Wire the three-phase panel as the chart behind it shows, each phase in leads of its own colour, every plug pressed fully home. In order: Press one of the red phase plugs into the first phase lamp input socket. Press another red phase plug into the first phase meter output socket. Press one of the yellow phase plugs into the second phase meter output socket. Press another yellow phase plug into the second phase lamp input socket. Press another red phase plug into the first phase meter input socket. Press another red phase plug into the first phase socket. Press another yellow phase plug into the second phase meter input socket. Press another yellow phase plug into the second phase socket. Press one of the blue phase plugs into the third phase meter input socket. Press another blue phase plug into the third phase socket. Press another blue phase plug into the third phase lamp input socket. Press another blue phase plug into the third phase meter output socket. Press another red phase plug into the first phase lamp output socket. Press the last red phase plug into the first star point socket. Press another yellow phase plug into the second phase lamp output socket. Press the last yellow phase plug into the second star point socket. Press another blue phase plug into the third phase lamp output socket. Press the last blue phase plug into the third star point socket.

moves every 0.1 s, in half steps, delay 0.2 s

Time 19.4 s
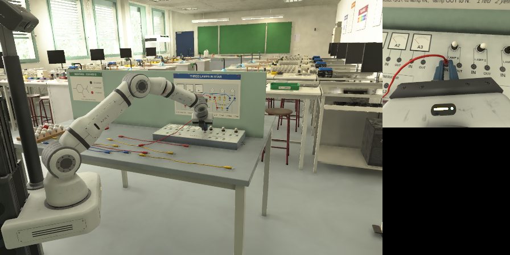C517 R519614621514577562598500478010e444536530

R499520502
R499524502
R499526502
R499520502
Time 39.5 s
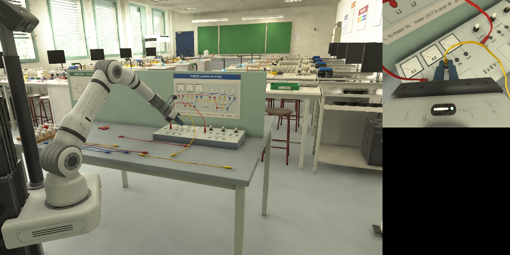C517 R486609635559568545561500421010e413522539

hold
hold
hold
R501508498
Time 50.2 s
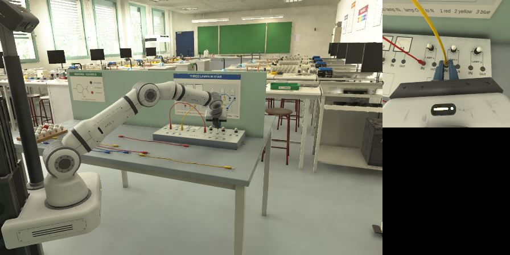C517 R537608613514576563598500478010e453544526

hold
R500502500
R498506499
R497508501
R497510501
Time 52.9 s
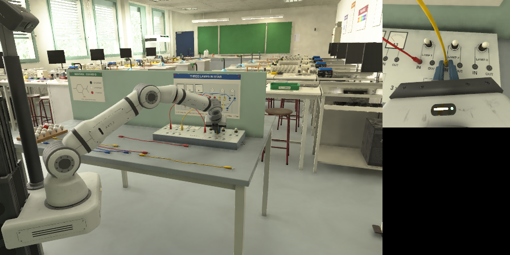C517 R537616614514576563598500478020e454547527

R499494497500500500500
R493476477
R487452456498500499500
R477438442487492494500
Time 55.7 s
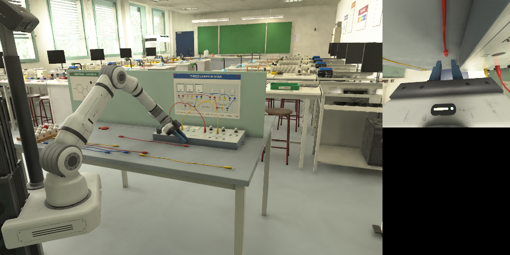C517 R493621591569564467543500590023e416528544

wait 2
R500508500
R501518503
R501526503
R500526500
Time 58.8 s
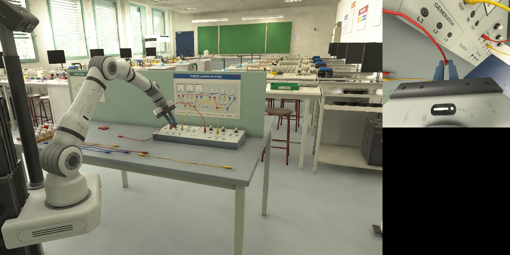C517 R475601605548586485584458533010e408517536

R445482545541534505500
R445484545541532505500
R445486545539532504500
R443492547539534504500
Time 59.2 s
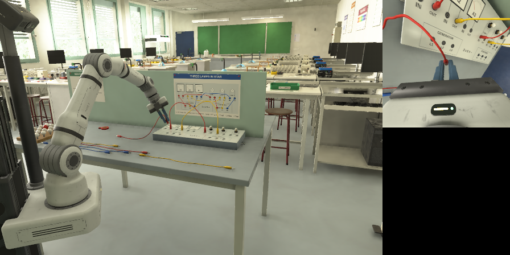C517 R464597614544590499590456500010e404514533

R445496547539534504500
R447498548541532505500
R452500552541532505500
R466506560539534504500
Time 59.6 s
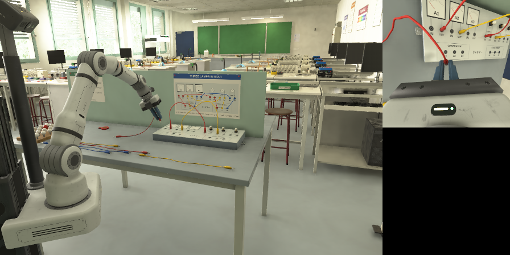C517 R453596623543589514587463468010e399512533

R483510566539534504500
R511514562539532504500
R533516555541532505500
R548522547541532505500
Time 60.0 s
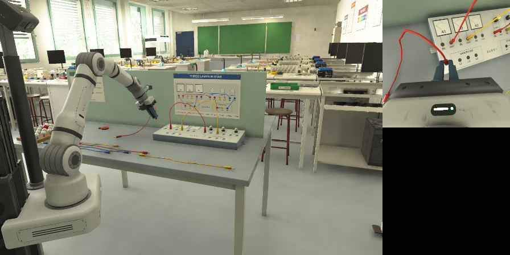C517 R449598636545585527577478440010e398515537

R550530541539532504500
R541540530529524501500
R527546519517514499500
R514536509506506500500
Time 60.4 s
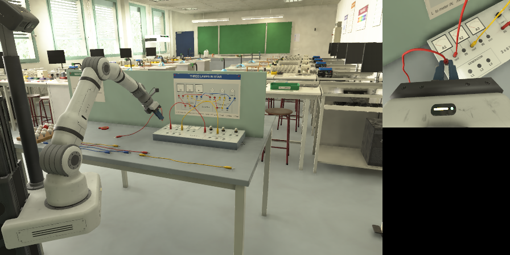C517 R458604645550578538563498422010e401520542

R506518502
hold
hold
R500500500
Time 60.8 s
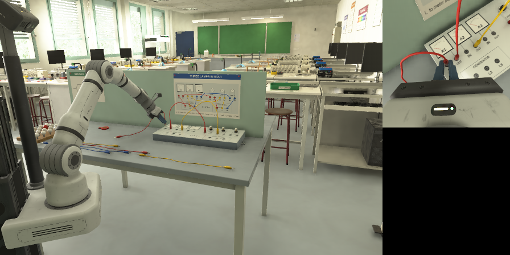C517 R459609646551577539561500420010e403522544

hold
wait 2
R500500500
R502504501503500499500
R502508501
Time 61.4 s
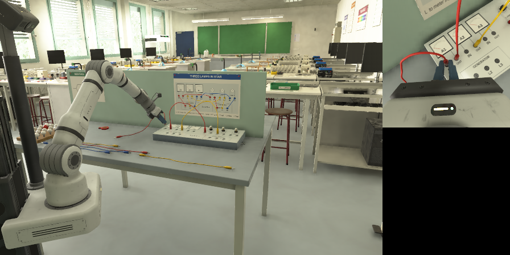C517 R459609646551577539561500421010e403522544

R502510501503500499500
R502510501
R502510501
R500510500
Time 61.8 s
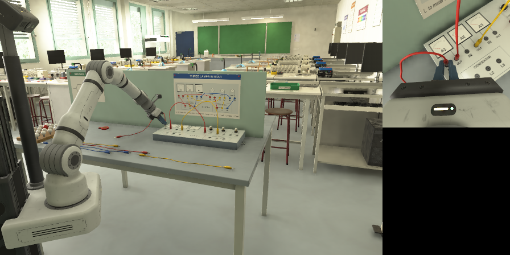C517 R460611646551576540561501421010e403523545

R500510500
R500510500
R500514500
R500516500
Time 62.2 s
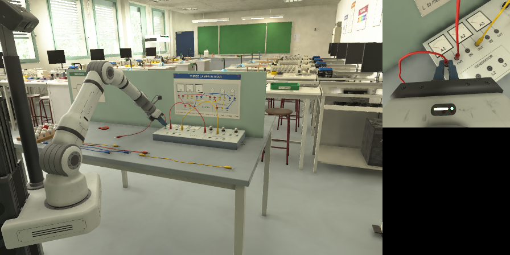C517 R460613646551576540561501421010e403524545

R502518501
R502518501
R502518501
R502520501
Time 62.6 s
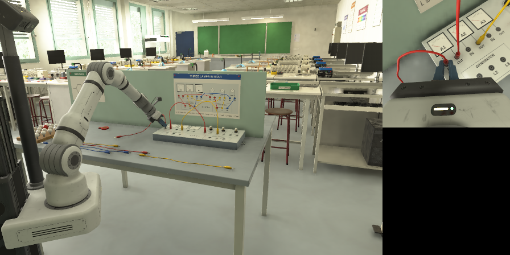C517 R460614646552576540561501421010e403524546

R502522501
R502526501
hold
hold
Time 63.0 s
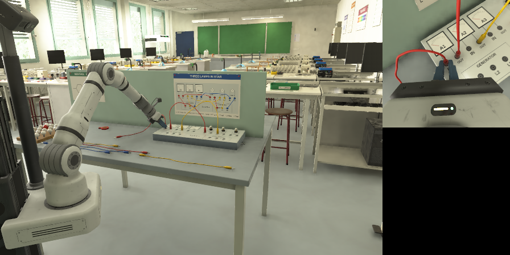C517 R460616646552575541561501421010e403525546

R500512500
R500504500497500501513
hold
hold
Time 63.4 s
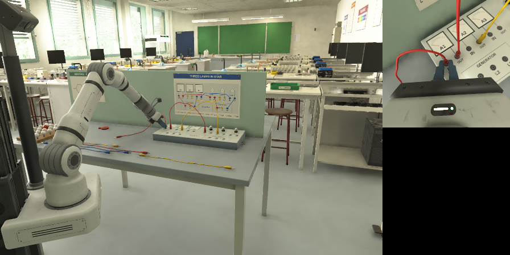C517 R460616646552575540561501421010e403525546

R500500500
R497494497
R480474485
R460454473499502502500
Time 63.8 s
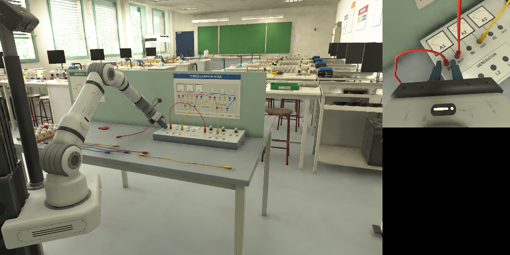C517 R460616646552576540561500421023e403525546

R440440464492502512500
R428444464481502525500
R416454473473502540500
R407464483470504547500
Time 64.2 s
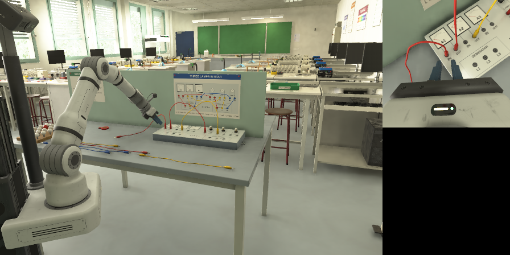C517 R449606639546582535560501420023e398517539

R399478493467502550500
R398488499466502552500
R396500504466502552500
R395508506466502552500
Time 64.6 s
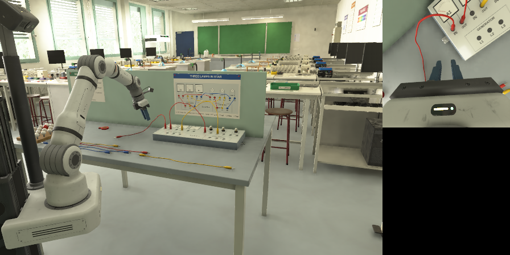C517 R430600637517597515557502418023e397518542

R396518504465502550500
R399526505465502550500
R404536505467504550500
R410542505466504552500
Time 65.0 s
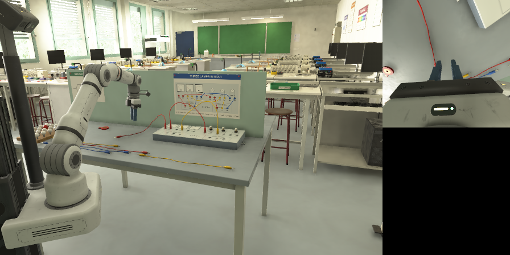C517 R409603637483598491555502416023e398531553

R418550501466504552500
R428558502467502550500
R449564501471502543500
R471562499476502534500
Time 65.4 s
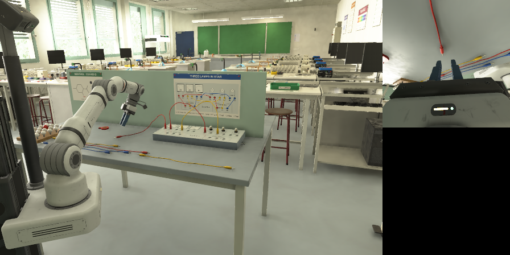C517 R392612638451582471552501415023e400550566

R488542498487502521500
R494520498
R498504499
hold
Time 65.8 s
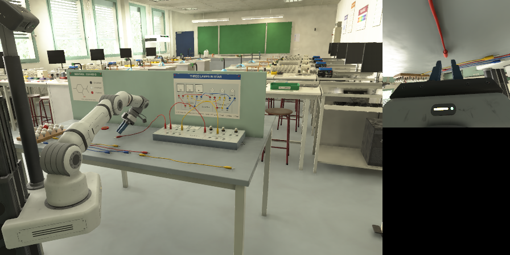C517 R388621638439570463552500414023e402564571

hold
hold
hold
R499510497495500509500
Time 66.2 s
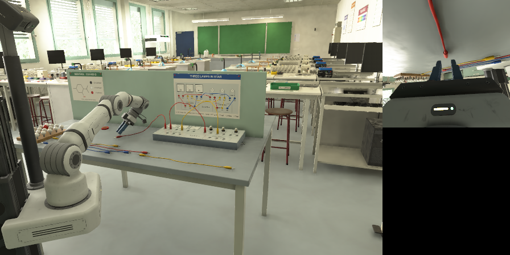C517 R388621638439570463551500414023e402565571

R499518497491500514500
R501528498492500512500
R500524500
R498518499
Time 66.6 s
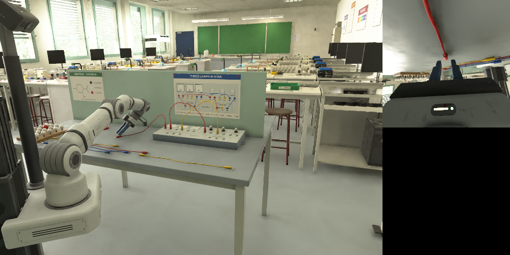C517 R388625638434564460551500414023e404571572

R500512500
R500508500
hold
hold
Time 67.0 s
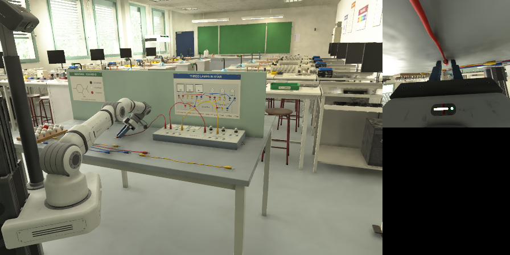C517 R388627638434564460551500414023e404573572

R500504500500500500477
hold
hold
R497504501
hold
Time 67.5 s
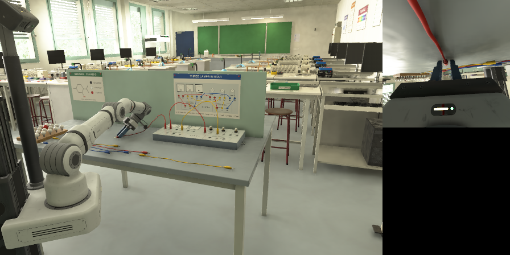C517 R389627638434564460552500414012e404574573

hold
hold
hold
R502474501512492495500
R506446500525484489500
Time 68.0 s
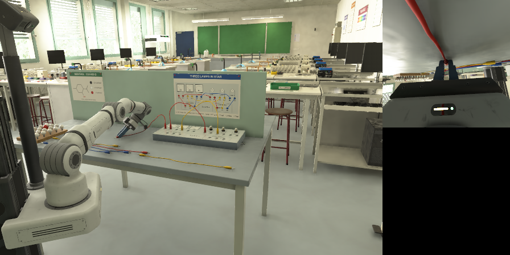C517 R389627638434564460552500414010e404573573

R520422498536478486500
R533426494538474485500
R551436491539474483500
R561444486541474484500
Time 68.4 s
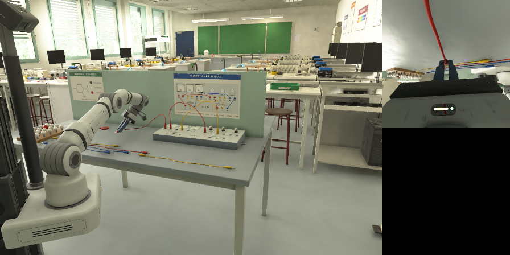C517 R392615637445576467563513424010e402556568

R573454483541474484500
R579462483539474483500
R581468482539474483500
R579470481541472484500
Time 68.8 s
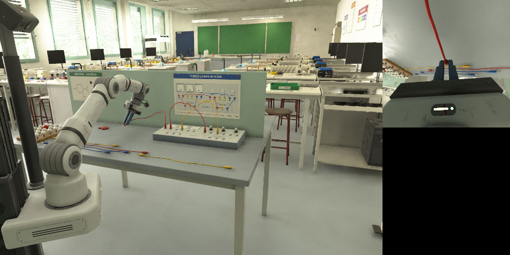C517 R406605634458589482578524442010e404538557

R581472482541474484500
R581474484539474483500
R583478485539474483500
R583480483539474483500
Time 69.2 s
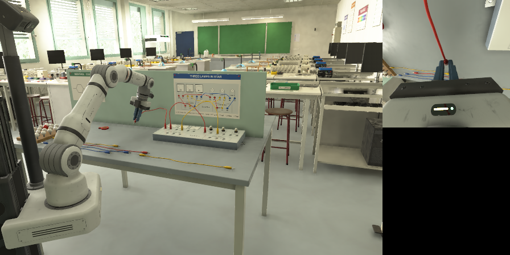C517 R423600631470595501590529466010e407525546

R583484483541474484500
R583486483541474484500
R583490483541474484500
R584494481541474484500
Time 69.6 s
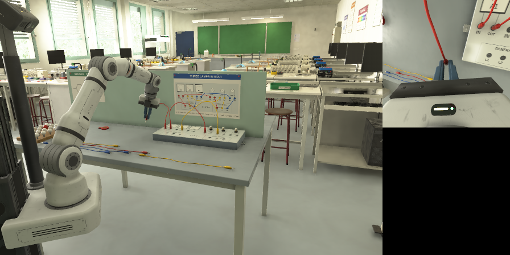C517 R439596628478595524597524491010e410517534

R584500481541474484500
R581508482539474483500
R572524485539474483500
R561542488538476485500
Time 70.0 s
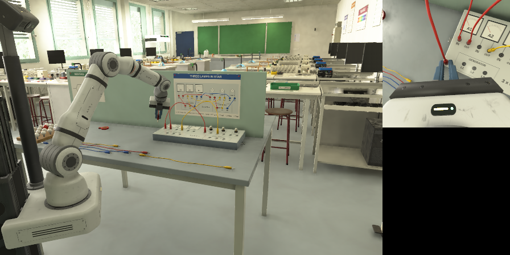C517 R456596624482587546598513515010e416514526

R540556492529482488500
R520558496517490493500
R504540499
R500518500503498499500
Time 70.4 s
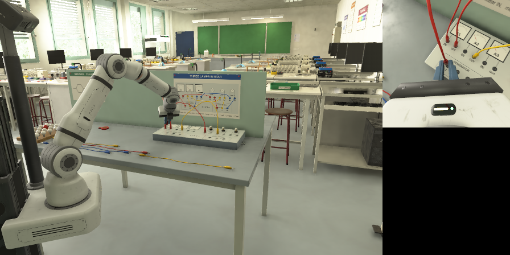C517 R465606622481577561596501529010e422516526

hold
R497502501
hold
hold
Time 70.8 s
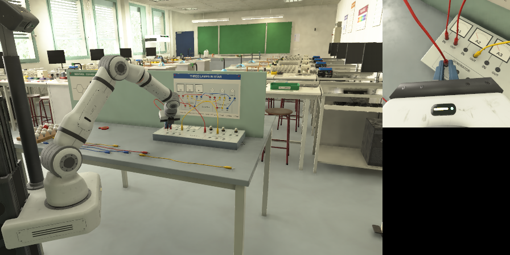C517 R465609622481577561595500530010e423517526

hold
hold
hold
R500500500
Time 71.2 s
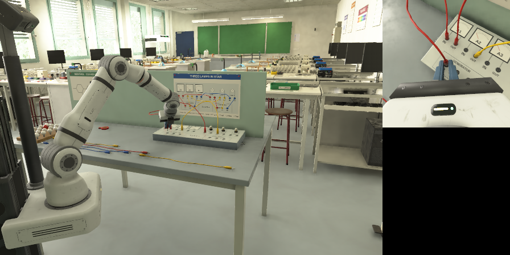C517 R465609623481577561595500530010e423517526

R500504500
R498508499
R498510499
R498510499
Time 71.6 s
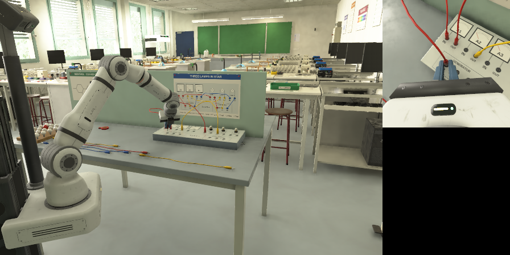C517 R465610623481577561596500530010e423517527

R500510500
R500510500
R500510500
R500510500
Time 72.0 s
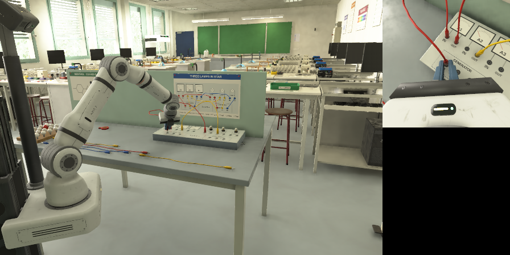C517 R465612623481577561595500530010e424518527

R500512500
R500514500
R500516500
R500516500
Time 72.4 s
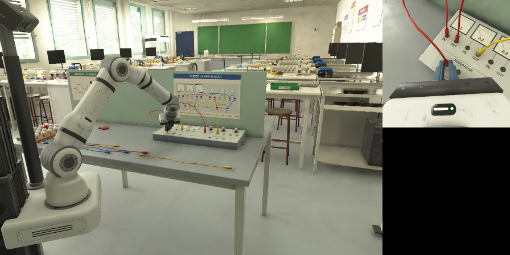C517 R465614623481577561595500530010e424519528

R500518500
R500520500
R500522500
R500526500
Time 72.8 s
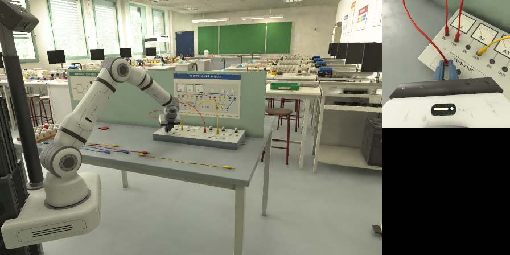C517 R465615623481576562595500530010e425519528

hold
R502502501500500500500
R500502500498500499500
hold
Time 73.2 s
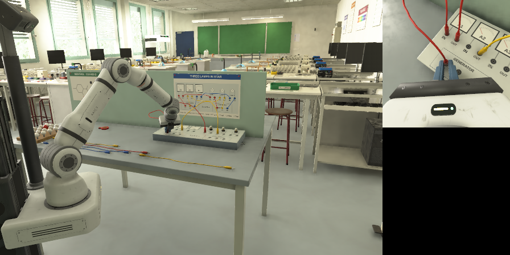C517 R465616623481575563595500530010e425520528

hold
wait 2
R500502500498500499514
R501502498496500501500
R501504498
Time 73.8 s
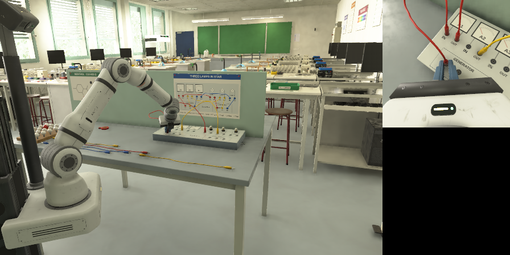C517 R465616623481576562595500530010e425520528

hold
hold
R504494482
R511486453
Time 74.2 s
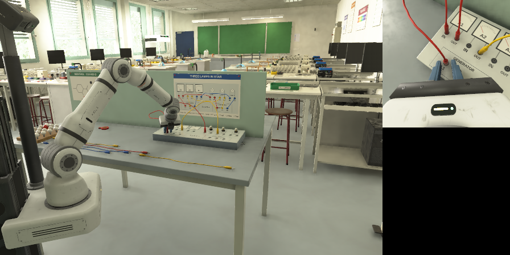C517 R465616623481577561595500530024e425520529

R507478425497498497500
R496474408492496491500
R467482420482490484500
R437492446471484474500
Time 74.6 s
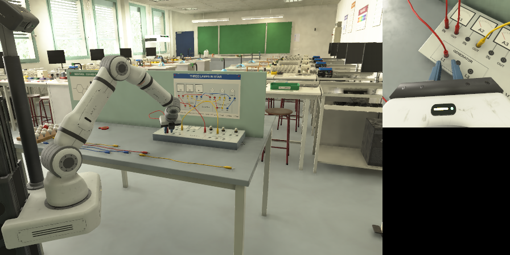C517 R466613612481578560595499530024e423514521

R416500473464478467500
R410502486461476464500
R411504490461476464500
R411504495460478466500
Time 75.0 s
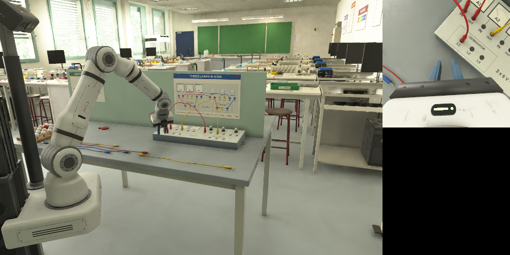C517 R454612602491590542590489542024e409506517

R413504495460478466500
R416500492461478464500
R416500492461478464500
R416498494461478464500
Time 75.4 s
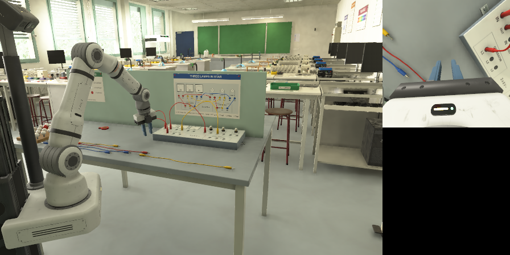C517 R436613600510598516578482560024e397504520

R415498496461478464500
R417498496461478464500
R417498496461478464500
R417500496460478466500
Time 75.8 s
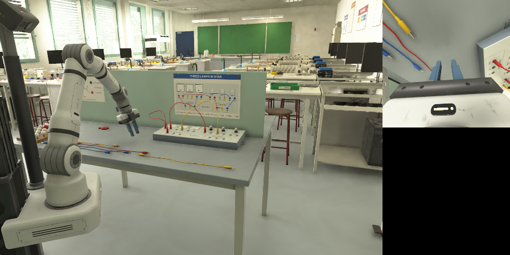C517 R419612599535594493563482576024e386507527

R417508496460478466500
R421520498462478467500
R439534499466480468500
R466546500473484474500
